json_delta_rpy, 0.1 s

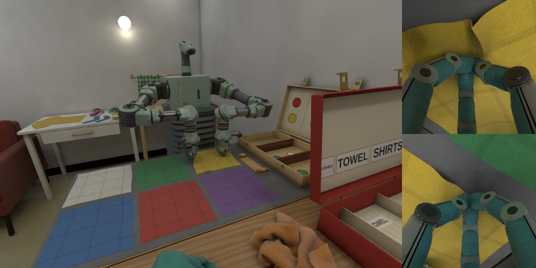R 389 -102 29, 0 0 -100, -100 0 0, 0, tips 0 -3 147, 6 5 147, -5 5 148. L 395 82 16, 0 0 -100, 100 0 0, 0, tips 0 8 147, 8 3 144, -3 -6 146. Base. Camera 1243 -359 484, -88 32 -34, 35 93 -3

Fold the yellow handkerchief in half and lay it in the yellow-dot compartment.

{"right": {"position": {"x": -2.9, "y": 6.2, "z": 0.6}, "grip": 0.12, "thumb": {"thumb_x": 0.0, "thumb_y": -19.3, "thumb_z": 14.6}, "index": {"index_x": 18.9, "index_y": 11.0, "index_z": 21.9}, "middle": {"middle_x": -18.5, "middle_y": 11.1, "middle_z": 21.7}}, "left": {"grip": 0.24}}
